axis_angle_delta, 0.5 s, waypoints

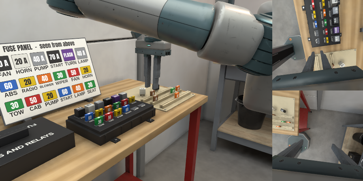R 412 -441 1155, 0 0 -100, 0 -100 0, 128. L 447 116 975, 0 1 -100, 100 3 0, 25. Base. Camera -34 766 1212, 62 -72 -31, -76 -65 1

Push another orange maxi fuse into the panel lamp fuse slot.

right position: 0.0 0.0 0.0
left position: -1.2 -17.0 -3.5; rotation: -0.74 0.01 0.68 0.7
base: 0.0 0.0 0.0
